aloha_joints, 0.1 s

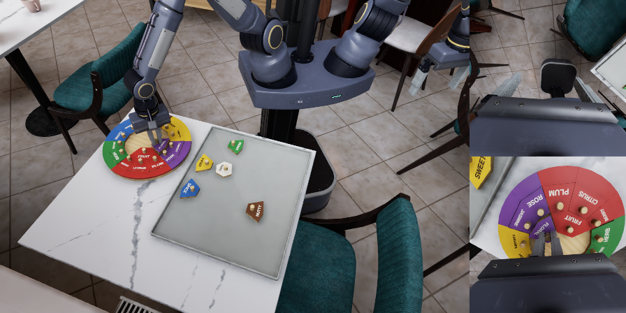R joints 54 26 -16 99 -1 37 -80, 227 -589 799, 0 0 -100, 25 -97 0, 11. L joints -25 15 -10 100 -18 72 21, 418 171 1025, 0 0 -100, 0 -100 0, 110. Torso joints 478. Base. Camera 944 -489 1532, -62 14 -77, 22 98 0
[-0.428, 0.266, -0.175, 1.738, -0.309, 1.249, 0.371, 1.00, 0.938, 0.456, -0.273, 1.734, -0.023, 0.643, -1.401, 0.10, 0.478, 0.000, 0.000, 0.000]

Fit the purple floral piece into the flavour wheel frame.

[-0.428, 0.266, -0.175, 1.738, -0.309, 1.249, 0.371, 1.00, 0.942, 0.464, -0.271, 1.732, -0.020, 0.637, -1.404, 0.07, 0.478, 0.000, 0.000, 0.000]
